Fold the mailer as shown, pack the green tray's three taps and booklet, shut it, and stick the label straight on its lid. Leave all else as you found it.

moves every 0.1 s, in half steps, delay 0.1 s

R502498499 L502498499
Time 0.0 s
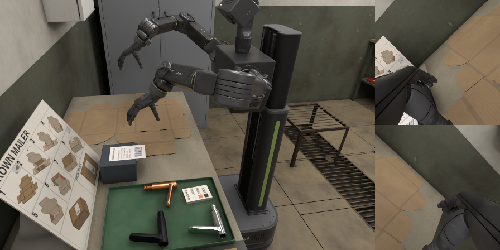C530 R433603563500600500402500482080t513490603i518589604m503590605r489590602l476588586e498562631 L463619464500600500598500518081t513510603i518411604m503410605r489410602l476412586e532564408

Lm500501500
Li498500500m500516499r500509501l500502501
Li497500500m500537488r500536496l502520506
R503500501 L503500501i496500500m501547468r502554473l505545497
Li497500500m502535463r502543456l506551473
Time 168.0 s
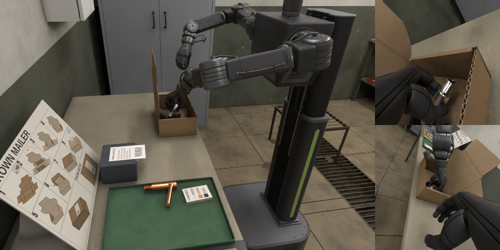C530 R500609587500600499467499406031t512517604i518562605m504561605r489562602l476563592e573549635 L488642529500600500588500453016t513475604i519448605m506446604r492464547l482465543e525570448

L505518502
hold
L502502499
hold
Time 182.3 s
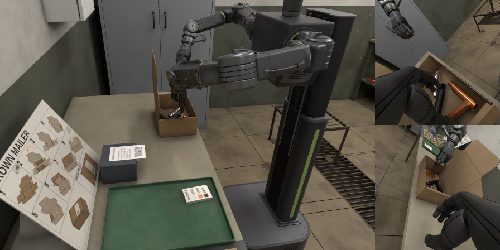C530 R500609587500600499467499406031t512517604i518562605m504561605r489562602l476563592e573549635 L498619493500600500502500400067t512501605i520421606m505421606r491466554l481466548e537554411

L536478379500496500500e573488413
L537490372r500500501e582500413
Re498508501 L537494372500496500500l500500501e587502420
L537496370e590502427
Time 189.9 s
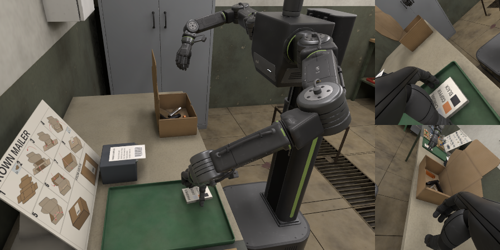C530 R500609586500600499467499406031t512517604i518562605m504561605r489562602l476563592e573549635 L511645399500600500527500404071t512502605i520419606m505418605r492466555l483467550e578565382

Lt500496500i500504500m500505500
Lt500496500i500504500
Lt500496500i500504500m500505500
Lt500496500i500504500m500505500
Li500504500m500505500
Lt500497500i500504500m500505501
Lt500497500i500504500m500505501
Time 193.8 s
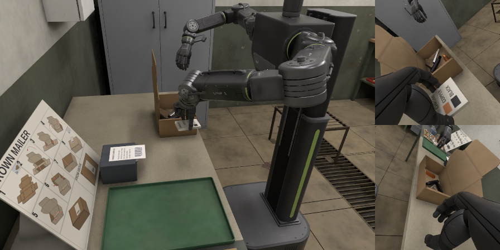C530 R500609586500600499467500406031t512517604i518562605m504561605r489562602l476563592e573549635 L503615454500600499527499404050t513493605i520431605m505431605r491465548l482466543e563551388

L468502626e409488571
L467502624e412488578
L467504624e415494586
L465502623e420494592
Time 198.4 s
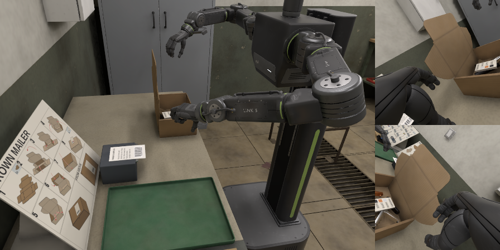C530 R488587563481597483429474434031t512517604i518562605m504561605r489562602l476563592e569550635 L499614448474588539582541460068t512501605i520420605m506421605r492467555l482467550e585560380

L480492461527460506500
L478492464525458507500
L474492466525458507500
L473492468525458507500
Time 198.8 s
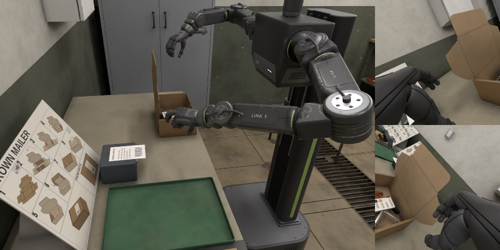C530 R488587563481597483429474434031t512517604i518562605m504561605r489562602l476563592e569550635 L495612442462581544587548486068t512501605i520420605m506421605r492467555l482467550e592571380

L472492471527458506500
L473492473527458506500
L471492474527458506500
L471492474525456507500
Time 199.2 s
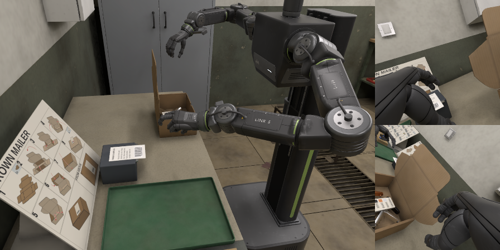C530 R488587563481597483429474434031t512517604i518562605m504561605r489562602l476563592e569550635 L489611437449574545585550514068t512501605i520420605m506421605r492467555l482467550e596582384

L472492475525456507500
L474492476527458506500
L472492477527458506500e496568541
L472492477527458506500
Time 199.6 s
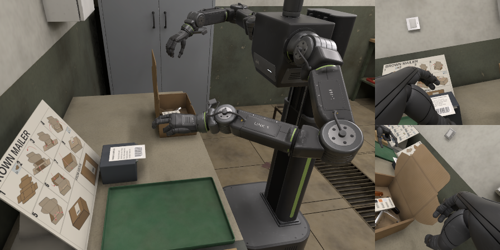C530 R488587563481597483429474434031t512517604i518562605m504561605r489562602l476563592e569550635 L484610433436565541577549542068t512501605i520420605m505421605r492467555l482467550e597594390

L472492477525458507500
L472494477524458505500
L472492477524460505500
L471492478527460506500
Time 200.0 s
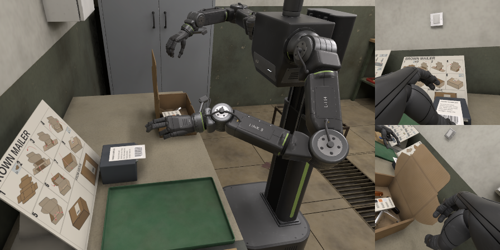C530 R488587563481597483429474434031t512517604i518562605m504561605r489562602l476563592e569549635 L479608428426558533562543565068t512501605i520420605m505421605r492467555l482467550e594605398

L473492479525462507500
L481494487517472503500
hold
L499498498503494501500
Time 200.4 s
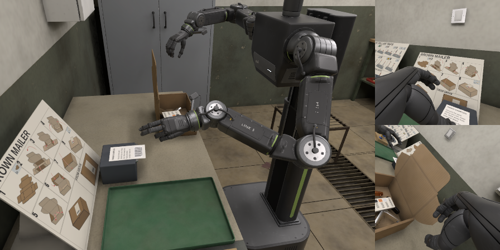C530 R488587564481597483429474434031t512517604i518562605m504561605r489562602l476563592e569549635 L475607425419553526549536579068t512501605i520420605m506421605r492467555l482467550e590612406

hold
hold
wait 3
R503498497
hold
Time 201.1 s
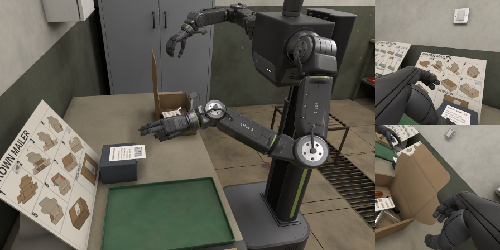C530 R488587564481597483429474434031t512517604i518562605m504561605r489562602l476563592e569549635 L475607425419552526548536580068t512501605i520420605m506421605r492467555l482467550e590612406

hold
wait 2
Lt500501500i499498500m500499500
Lt500508499i499490497m500494499r500499504l500501501
Lt500519494i499480491m499485495r499492525l501502511
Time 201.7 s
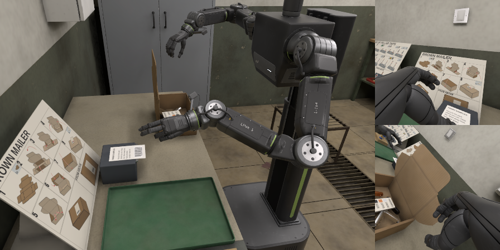C530 R488587563481597483429474434031t512517604i518562605m504561605r489562602l476563592e569550635 L475607425419552526548536580070t512502605i520419605m506420605r492467555l482467550e590612406

Lt499524489i498475487m498476490r496463541l497483534
Lt499521487i498481488m498476487r497431529l493447533
Li499489492m499484491r499432507l491429507
Lt501505494m499492494l494445486
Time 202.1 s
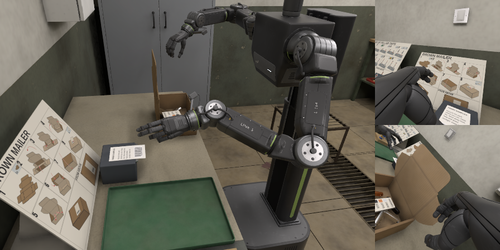C530 R488587563481597483429474434031t512517604i518562605m504561605r489562602l476563592e569550635 L475607425419552526548536580081t512528593i518393592m504394594r489417598l477435590e590612406

Lt501502497m500497498r501484492l499478486
Ll501493493
Lr500498498l500497496 B497497500
B490488500
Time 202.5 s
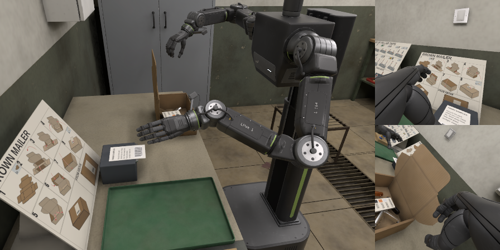C530 R488587563481597483429474434031t512517604i518562605m504561605r489562602l476563592e569550635 L475607425419552526548536580081t513531589i518390590m503389591r489390588l474396572e590612407

B479476500
B470465499
B465460499
B466460499
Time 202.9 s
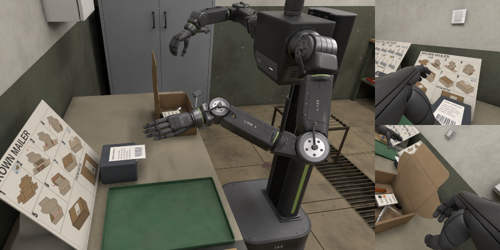C530 R493587572481597483429475434031t512517604i518562605m504561605r489562602l476563592e576549644 L480608434419552526548535580081t513531589i518390590m504389591r489389588l474397572e596612416

B471467500
B481478500
B492491500
R497498488
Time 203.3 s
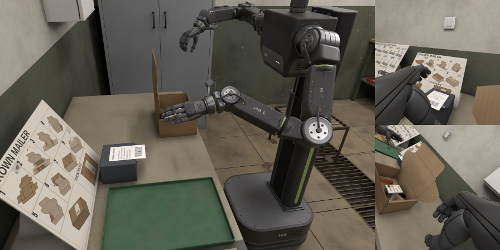C530 R504587591481596482429474435031t512517604i518562605m504561605r489562602l476563592e584550661 L490606453419552526548536580081t513531589i518390590m504389591r489389588l474397572e605612432

hold
hold
hold
hold
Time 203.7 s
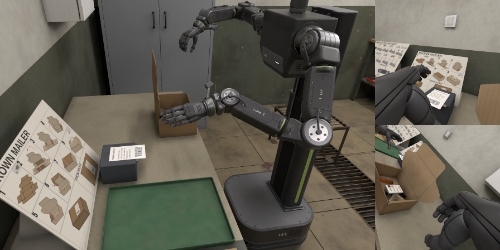C530 R503587589481597483429474435031t512517604i518562605m504561605r489562602l476563592e584550660 L489608451419552526548535580081t513531589i518390590m504389591r489389588l474397572e605612432

hold
hold
R498498490t500499500i500501500m500501500r500501500l500502500 L494500496m500501500l500499499
R488490457499506503500t500493500i500507500m500507500r500507500l501505500 L462498488t500494505i500506505m500506505r500506505l502506506
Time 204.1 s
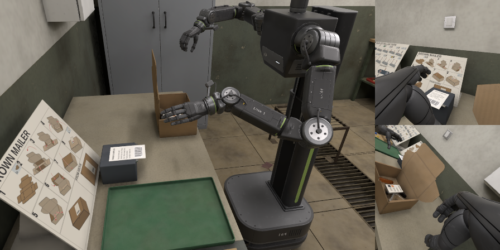C530 R503587589481597483429474435031t512517604i518562605m504561605r489562602l476563592e584550660 L489607451419552526548536580081t513531589i518390590m504389591r489389588l474397572e605612432

R476482416497510503500t501488500i500512500m500513500r500512500l500512500 L426498480t500490509i500511509m500512509r500511509l502511510
R464476385496514506500t501484500i500516500m500516500r500515500l500515498 L394498473t500489509i500511509m500512509r500511509
R458472370496516506500t500482500i500517500m500517500r500514500l500515496 L389500472t500492505i500512508m500512508r500512508l500510508e406482520
R459470367496516506500t500482498i500517498m500517499r500518499l500513494 L419498479t500495502i500514507m500512506r500513507l500510507
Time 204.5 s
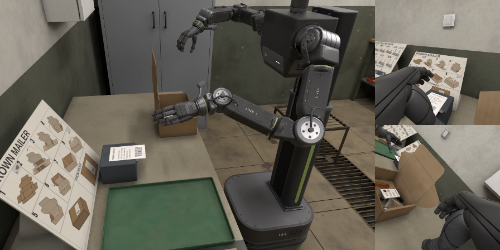C530 R499585576479596483426473439060t513504604i518576606m503576605r489576602l476578591e568555656 L477607448419552526549536580081t513521598i518401599m504401600r489400597l476407582e592611435

R463470368496516506500t500483495i500516495m500518496r500518496l501511494 Lt500496502i500514506m500512504r500513505l500509506
R464470369494516507500t500483493i500516492m500515494r500518493l500513491 Lt500495503i500512503m500512502r500512502l501508505
R464470369494516507500t499483491i500514491m500518489r500518489l498516487e371520395 Lt500493504i500508501m500510501r500511500l501506503
R461472368494516507500t498485489i500515489m500516489r501512492e380516382 Lt500493503i500510500m500511500r500512500l501509503
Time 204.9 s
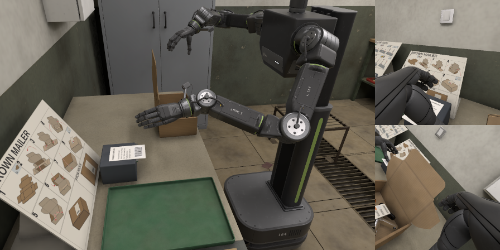C530 R492581557475595483422470445080t513484600i518595601m503595602r489596599l477591584e550560646 L469607446419552526548536580081t513516601i518416605m504414605r489414602l476417588e588610436

R459474372496514506500t500490492r501508494e394508379 Lt500490503i500512500m500513500r500512500l500509502
R455488382498514505500t501495495r500505496e412510379 Lt500488502i500513500m500512500r500512500l500509501
R451504399498512505500l499503496 Lt500489501i500505500m500507500r500505500l500506500
R449530429i500501499l499503496 Lt500488500i500505500m500505500r500505500l500505500
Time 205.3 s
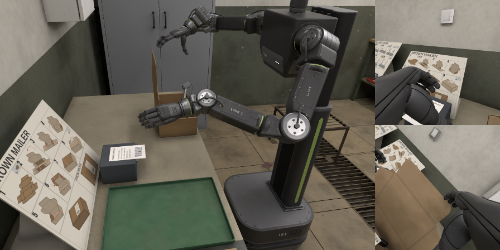C530 R484577533470594483418466454080t512469590i518609590m503611591r490610589l475602574e529562622 L469607446419552526548536580059t513502605i518431605m504431605r490431602l477429591e588610436

R447546460t500500499r500501499l499503496 Lt500490499m500503500
R463542486 Lt500490500
R479526498 Lt500497500i500504500m500502500
R495510502l499503497 Lt501485499i500509499m500505499
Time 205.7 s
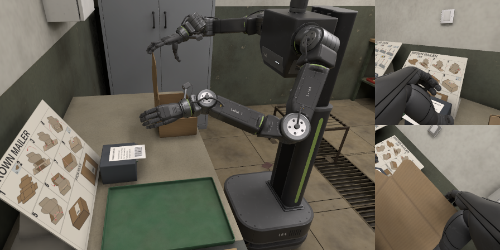C530 R477582525469594484417465456080t513469589i518610590m503611591r489611588l475603573e526565616 L469607446419552526548536580044t513491604i518434605m504434605r490434602l477433591e588610436

Lt500497500i500499500m499500500
Li500497500m500499500
hold
hold
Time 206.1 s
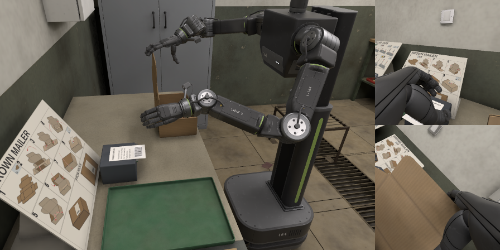C530 R476583525468593483417464456080t513469589i518611589m503611591r489611588l474605570e526566616 L469607446419552526548536580036t513485605i518436605m503436605r490434602l477433591e588610436

hold
R502500504
Ri500499501
R502500504
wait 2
R511508504
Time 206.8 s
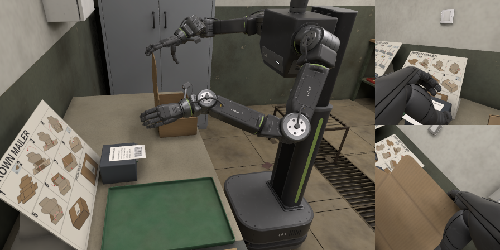C530 R476583526468593483417464456080t513469589i518611589m503611591r489611588l474605569e527566616 L469607446419552526548536580039t513486605i518435605m504435605r490434602l477433591e588610436

R520518506500498500500i499498502
R530524509499496503500
R533528510497494503500
R535526509495492509500
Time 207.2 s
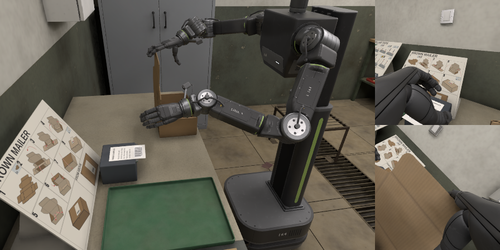C530 R479586527467593482419463455080t513469589i517612589m503611591r489611588l474605569e528568619 L469607446419552526548536580039t513486605i518435605m504435605r490434602l477433591e588610436

R537530510494490511500i500496503
R535536509491488515500
R532544508488488518500i500494505
R527554506486490522500i500493506
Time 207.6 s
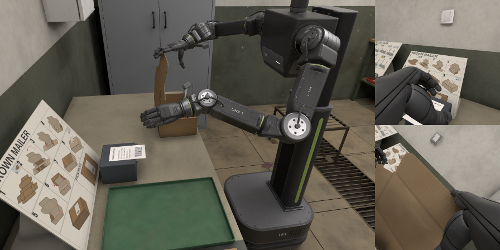C530 R484589528461589476425454453080t513469589i518614587m503611591r489611588l474606569e533573624 L470607446419552526548536580039t513486605i518435605m504435605r490434602l477433591e588609436

R523564503485492524500i500492507e541556528
R517576499482496523500i499491507l501499501
R512582497482498523500i499490507
R509578496484498523500i499492505l501499502
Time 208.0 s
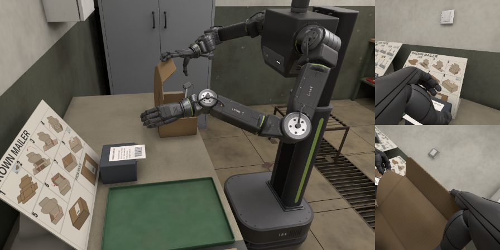C530 R488597528449579465435438455080t512469589i518610590m503611591r490611588l474606569e540583628 L469607446419552526548536580039t513486605i518435605m504435605r490434602l477433591e588610436

R509574496486498522500i499494504l501499502
R502574495487500519500
R495572493488500516500l500500499e535560485
R491556495i499494504m500497501
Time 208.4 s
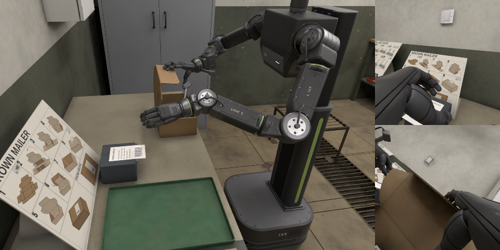C530 R488608527439567458445426462080t513469589i518609590m503613590r490612587l475604571e547595627 L469607446419552526548536580039t513486605i518435605m504435605r490434602l477433591e588610436

hold
Rm500495503r500497503
R500508500i500498501m500494503r500496503
Rm500494503r500496503
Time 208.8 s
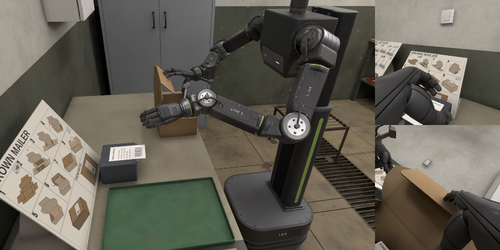C530 R487613526437564456448423464080t513469589i517606592m503613589r490613586l475604572e549598626 L469607446419552526548536580039t513486605i518435605m504435605r490434602l477433591e588610436

Ri501500500r500496503
R510492513499500498500t500505505i501495504m500492506r500492506l501494506
R528468534498502496500t500510508i501490507m500487510r500487510l502489510
R532450558490506493500t500511509i500490508m500488510r500487509l501489510
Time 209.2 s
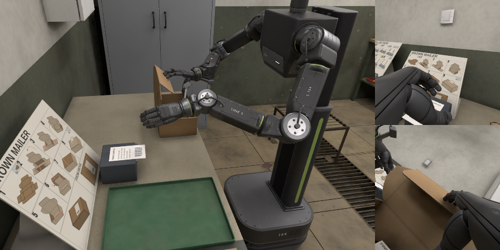C530 R488612527437564456448423464080t512471591i518604594m504609592r490610589l476599576e550597628 L469607446419552526548536580039t513486605i518435605m504435605r490434602l477433591e588610436

R523446577482514488500t500508506i500490507m500488509r500487509l500490508
R505454585473520484500t500505503i500489506m500487507r499488508l500490506
R490464585468524481500t500504502i500486505m499486505r499488505l500490506
R481472581465526480500t500506503i500488503m499501499r499502498e529470540
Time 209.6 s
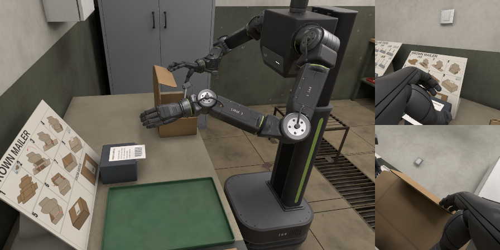C530 R491604539438563454440424476080t513482599i518590603m504594603r490594601l477585587e555591638 L469607446419552526548536580039t513486605i518435605m504435605r490434602l477433591e588610436

R476476580463528481500t500507504i500495501l500495502
R475476577463528481500t500507503i500507498l500492502
R470478575464526483500t500510503i500509498l500489501
R463482569466526482500t500511501l500495500
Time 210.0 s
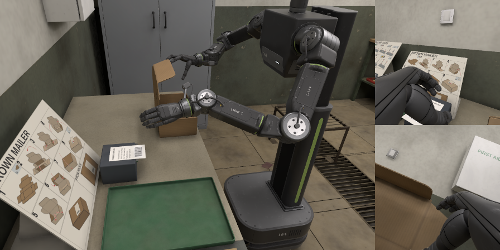C530 R488601551437561451431428498080t512489603i518585605m503597602r489598598l477575591e559587643 L469607446419552526548536580039t513486605i518435605m504435605r490434602l477433591e588609436

R450490564466526482500t500512501i500503499
R432500554466526482500t500512500l499499499
R409512542466526482500t500512500e477518477
R394524532466526482500t500511500l500498500e461528461
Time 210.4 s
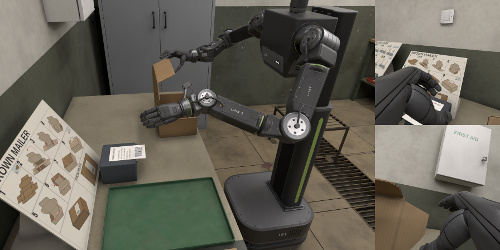C530 R478599562437557448425439525077t512504604i518592603m503597601r489598597l477569591e560586644 L469607446419552526548536580039t513486605i518435605m504435605r490434602l477433591e588609436

R380530525466526482500i499493503m500495502r500499500l500518496
R375534518468526481500t500499500i500497501m500497501r500498501l500508499
R372536517468526481500t500501500i500493502m500492504r500493504l500495501
R396530511474520485500i500490501m500489503r500490505l500489502
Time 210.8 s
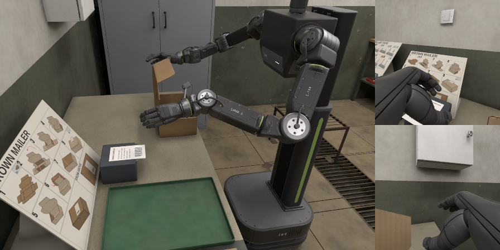C530 R460603566435554447424453545066t512512605i518588604m503594603r489597598l477579590e554590638 L469607446419552526548536580039t513486605i518435605m504435605r490434602l477433591e588610436

R435518507483514492500i500490500m500489502r500489503l500492501
Rm500489500r500490501
Ri500492499m500488500r500489500
Ri500490500m500488500r500487500
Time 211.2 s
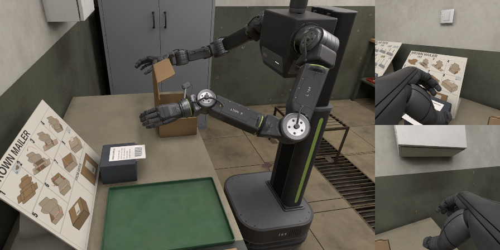C530 R446607568434552446426464557052t513513604i518575606m503580605r489583602l477567592e548594629 L469607446419552526548536580039t513486605i518435605m504435605r490434602l477433591e588610436

Ri500496500m500488500r500487500
Ri500495500m500495500r500489500
Rm500495500r500495500
Rt501512498i500493499r500496500
